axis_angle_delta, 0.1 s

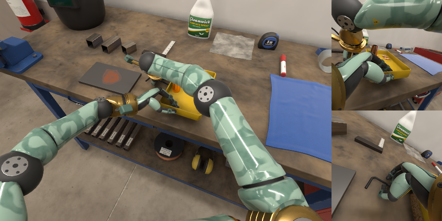R 597 -201 897, 23 12 -97, 45 -90 0, 8, tips 15 24 90, 15 54 91, 5 36 63. L 414 -179 955, -55 -69 -47, -71 68 -18, 0, tips 13 -30 104, 17 -43 105, 3 -42 104. Camera 126 -30 1362, 56 -24 -79, -39 -92 0

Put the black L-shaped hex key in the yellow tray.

right position: 0.0 0.0 -0.2; rotation: -0.10 0.96 -0.25 0.1; gripper: 0.2; thumb: 0.0 0.4 0.1; index: 0.1 -0.5 0.0; middle: 0.0 0.0 0.0
left position: 0.0 0.0 0.0; gripper: 0.0; thumb: 0.1 -0.6 -0.2; index: 0.0 0.5 -0.2; middle: 0.0 0.1 0.0
